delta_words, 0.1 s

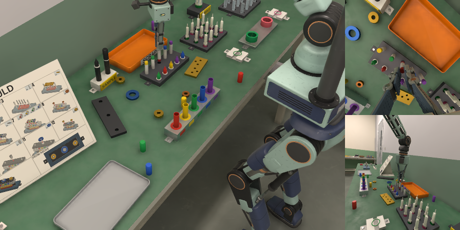R -43 942 1338, -1 100 0, -29 0 96, 11. Base. Camera 1051, 1 70 71, 100 -1 0

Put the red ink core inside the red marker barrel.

R right 2 up 37 near 12 cw 2 close 10 B500500500
